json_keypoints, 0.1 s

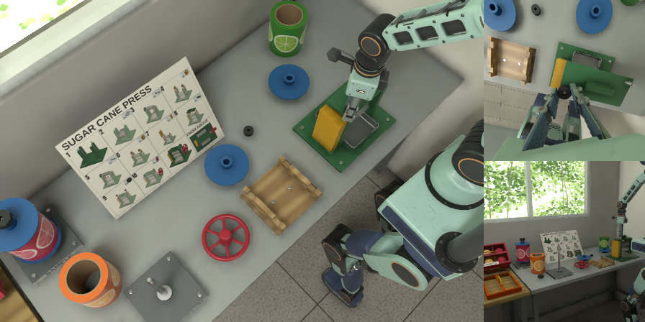R 327 46 994, 0 -1 -100, 56 -83 0, 29. Base. Camera 42 625 1982, 32 -25 -91, -63 -78 -1
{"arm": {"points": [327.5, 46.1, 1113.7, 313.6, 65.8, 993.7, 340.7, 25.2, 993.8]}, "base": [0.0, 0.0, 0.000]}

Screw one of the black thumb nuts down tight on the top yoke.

{"arm": {"points": [326.3, 46.1, 1113.8, 310.3, 70.6, 993.6, 343.7, 20.6, 994.0]}, "base": [0.0, 0.1, 0.000]}
